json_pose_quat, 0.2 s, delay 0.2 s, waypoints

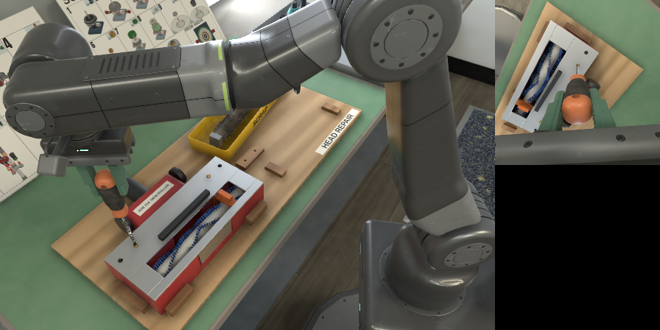R 611 83 1116, 0 0 -100, 98 20 0, 31. Base. Camera 306 434 1600, 15 -66 -74, -98 -19 -3
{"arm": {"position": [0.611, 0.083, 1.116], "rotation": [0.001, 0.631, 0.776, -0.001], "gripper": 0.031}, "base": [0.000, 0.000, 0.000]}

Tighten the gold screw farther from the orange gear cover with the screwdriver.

{"arm": {"position": [0.610, 0.084, 1.113], "rotation": [0.001, 0.919, 0.393, 0.000], "gripper": 0.022}}
